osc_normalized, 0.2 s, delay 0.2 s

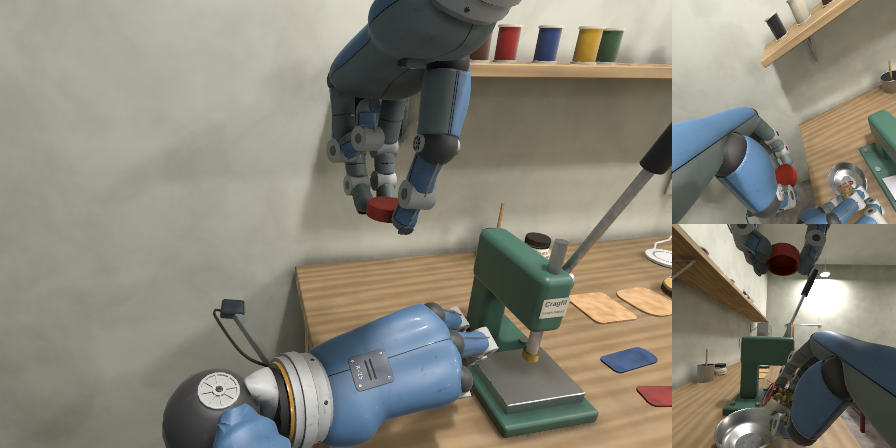R 663 -106 91, 75 -7 -65, 42 -72 56, 48, tips 26 35 198, 42 108 200, 10 110 199, -19 69 90. L 617 -46 323, -6 4 -100, -51 -86 0, 36, tips 26 -42 198, 42 -104 199, 11 -104 199, -19 -69 90. Camera 226 -229 480, 77 50 -40, 55 -83 2

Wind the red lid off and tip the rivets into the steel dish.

[-0.003, 0.001, 0.002, 0.000, 0.000, 0.000, 0.57, 0.000, 0.000, 0.000, 0.000, 0.000, 0.000, 0.000, 0.000, 0.000, 0.000, 0.000, 0.000, 0.000, 0.001, 0.000, 0.000, 0.000, 0.000, 0.72, 0.000, 0.000, 0.000, 0.000, 0.000, 0.000, 0.000, 0.000, 0.000, 0.000, 0.000, 0.000]
